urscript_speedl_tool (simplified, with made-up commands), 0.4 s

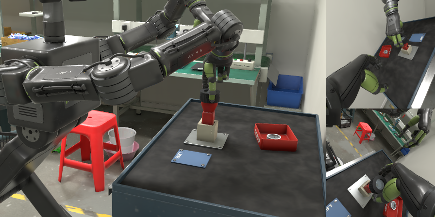R 140 315 1034, 1 100 -2, 0 2 100, 63, tips 15 8 124, 24 86 125, 6 86 125, -10 40 66, -21 39 59. L 146 231 1258, 3 100 -3, -66 4 75, 52, tips 15 -13 124, 24 -80 125, 6 -80 125, -10 -40 66, -21 -39 59. Base. Camera 458, 1 33 94, 100 -3 0

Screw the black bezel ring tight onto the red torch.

right: speedl(in_tool([0.000, 0.000, -0.001, 0.00, 0.00, 0.01]), a=5)
right: rq_move(102)
right: set_thumb([-0.001, 0.015, 0.000])
right: set_index([0.000, -0.008, 0.000])
right: set_middle([0.000, -0.007, 0.000])
right: set_ring([0.000, 0.000, 0.000])
right: set_little([0.000, 0.000, 0.000])
left: speedl(in_tool([0.000, 0.000, 0.000, 0.00, 0.00, 0.00]), a=5)
left: rq_move(116)
left: set_thumb([0.000, 0.000, 0.000])
left: set_index([0.000, 0.000, 0.000])
left: set_middle([0.000, 0.000, 0.000])
left: set_ring([0.000, 0.000, 0.000])
left: set_little([0.000, 0.000, 0.000])
set_base([0.000, 0.000, 0.000])
